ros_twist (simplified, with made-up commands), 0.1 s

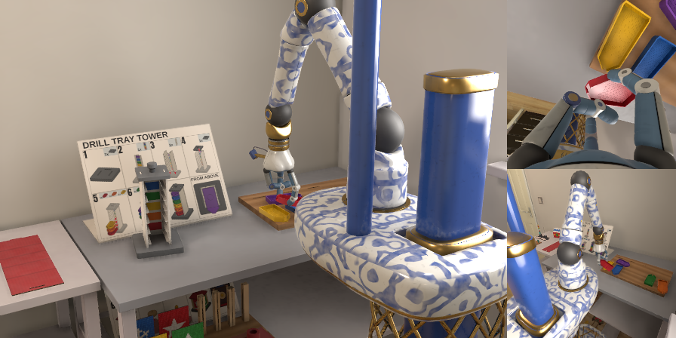R 414 48 104, 3 -3 -100, -13 -99 2, 53, tips 0 28 103, 33 17 148, -33 17 148. Base. Camera -951 909 688, 83 -47 -29, -50 -87 -2

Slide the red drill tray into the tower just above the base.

twist: {linear: {x: -0.077, y: 0.170, z: -0.007}, angular: {x: -0.01, y: -0.11, z: 0.77}}
gripper: {position: 0.037}
thumb: {thumb_x: 0.000, thumb_y: 0.000, thumb_z: 0.000}
index: {index_x: 0.000, index_y: 0.000, index_z: 0.000}
middle: {middle_x: 0.000, middle_y: 0.000, middle_z: 0.000}
cmd_vel: {linear: {x: 0.000, y: 0.000}, angular: {z: 0.00}}
